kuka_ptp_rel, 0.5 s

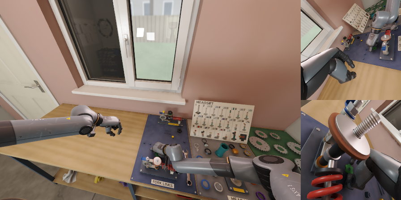R joints 53 39 -100 92 8 -25 55, 500 14 1, 16 -5 -99, 50 87 4, 17, tips 17 23 108, 26 68 109, 6 44 66, -13 42 59. L joints 41 105 -61 135 85 -27 3, 469 267 232, 0 -1 -100, -73 68 -1, 3, tips 17 -32 123, 25 -60 125, 6 -44 75, -13 -40 66. Torso joints 763. Base. Camera 137 13 728, 81 12 -58, 15 -99 0

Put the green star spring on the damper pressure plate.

R: PTP_REL {A1 1.18, A2 0.40, A3 -0.90, A4 0.70, A5 -0.02, A6 -0.17, A7 2.35}
R: GRIP(21.8)
R: SET_thumb({thumb_x -0.1, thumb_y -1.5, thumb_z -0.2})
R: SET_index({index_x 0.1, index_y 2.4, index_z -0.2})
L: PTP_REL {A1 0.10, A2 0.12, A3 0.08, A4 0.05, A5 0.28, A6 -0.08, A7 -0.12}
L: GRIP(3.7)
SET_torso({t1 -1.1})
